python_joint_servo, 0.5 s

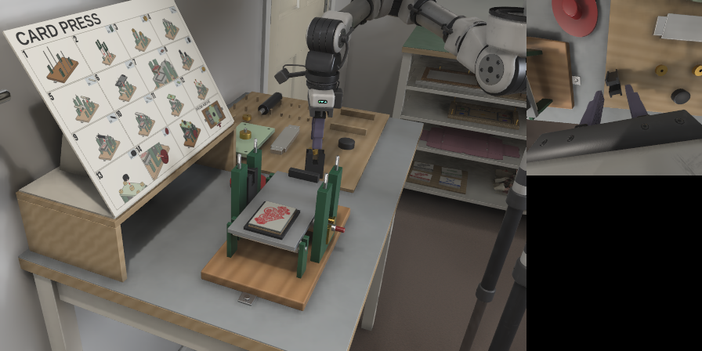R joints 45 104 -89 128 -78 83 63, 594 129 102, 0 0 -100, 33 -94 0, 39. Torso joints 618. Base. Camera 357 1095 550, 30 -82 -48, -93 -37 4
arm.servo_j([0.781, 1.809, -1.548, 2.228, -1.363, 1.446, 1.096])
arm.gripper.move(0.039)
torso.move(0.618)
base.move(0.000, 0.000, 0.000)

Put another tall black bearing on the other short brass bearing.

arm.servo_j([0.765, 1.767, -1.643, 2.241, -1.455, 1.395, 1.108])
